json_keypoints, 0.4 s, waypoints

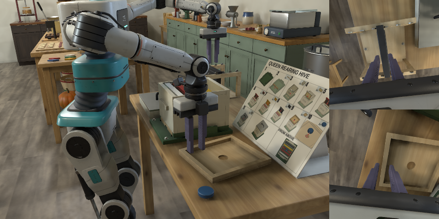R 423 -382 74, 0 0 -100, 86 51 0, 30. L 520 369 187, 0 0 -100, -94 -35 0, 27. Base. Camera 413 -1253 529, -9 93 -35, 100 8 -4
{"right": {"points": [422.9, -382.0, 194.0, 401.5, -394.9, 74.0, 444.6, -369.2, 74.0]}, "left": {"points": [520.6, 369.0, 307.1, 498.6, 360.9, 187.2, 542.3, 377.0, 187.1]}, "base": [0.0, 0.0, 0.000]}

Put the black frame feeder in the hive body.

{"right": {"points": [423.1, -381.9, 194.0, 401.7, -394.8, 74.0, 444.7, -369.1, 74.0]}, "left": {"points": [520.1, 368.3, 277.4, 498.0, 360.2, 157.5, 541.7, 376.3, 157.4]}, "base": [-0.2, 0.0, 0.000]}
